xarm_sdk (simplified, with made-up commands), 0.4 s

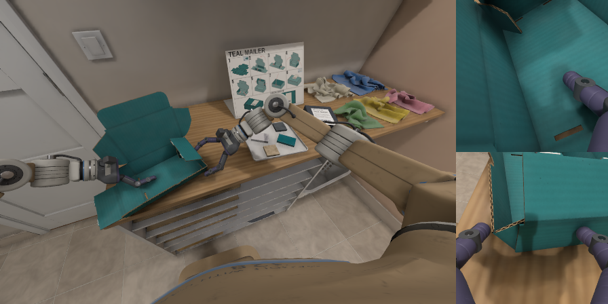R 445 -29 49, -3 84 -54, 98 14 17, 94, tips 0 -54 146, 0 57 146. L 484 157 30, 22 -82 -52, -94 -4 -33, 68, tips 0 42 145, 0 -43 146. Base. Camera 99 -22 481, 63 -18 -76, -28 -96 0
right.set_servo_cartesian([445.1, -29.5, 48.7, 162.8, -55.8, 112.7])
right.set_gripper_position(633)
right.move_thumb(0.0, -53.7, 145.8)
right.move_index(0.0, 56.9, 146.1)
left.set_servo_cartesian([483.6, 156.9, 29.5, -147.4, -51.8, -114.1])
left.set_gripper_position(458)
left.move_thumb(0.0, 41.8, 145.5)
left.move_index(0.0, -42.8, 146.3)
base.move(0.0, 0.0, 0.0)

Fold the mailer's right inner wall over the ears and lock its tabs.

right.set_servo_cartesian([419.2, -23.9, 49.3, 162.2, -56.3, 107.2])
right.set_gripper_position(550)
right.move_thumb(0.0, -53.8, 145.8)
right.move_index(0.0, 48.2, 146.9)
left.set_servo_cartesian([480.1, 153.9, 17.0, -148.3, -49.9, -116.1])
left.set_gripper_position(599)
left.move_thumb(0.0, 63.2, 144.5)
left.move_index(0.0, -42.8, 147.2)
base.move(-0.1, 0.1, 0.0)
